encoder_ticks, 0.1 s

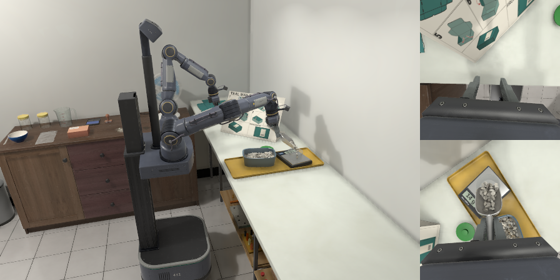R joints 11 61 51 61 -75 79 62, 660 -155 172, 25 -11 -96, -42 -91 0, 16. L joints -8 7 -14 120 -25 44 8, 389 280 183, 17 0 -98, 0 -100 0, 46. Torso joints 579. Base. Camera 47 -1743 935, 12 90 -43, 99 -16 -4
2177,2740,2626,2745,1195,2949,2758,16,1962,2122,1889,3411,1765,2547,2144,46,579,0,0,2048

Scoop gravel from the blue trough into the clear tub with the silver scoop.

2141,2779,2634,2592,1246,3037,2654,0,1962,2122,1889,3411,1766,2547,2144,46,579,0,0,2048
